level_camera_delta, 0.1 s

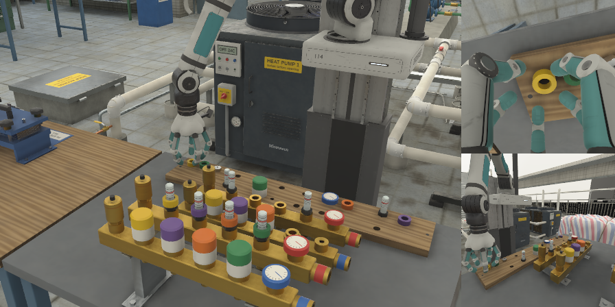R -130 664 1282, 0 100 0, -8 0 -100, 58, tips 0 -37 147, 35 -11 146, 22 30 146, -22 30 147, -35 -12 146. Base. Camera 712, 0 45 89, 100 0 0

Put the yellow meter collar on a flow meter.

R500511500500500500501t500500500i500500500m500500500r500500500l500500500 B500500500
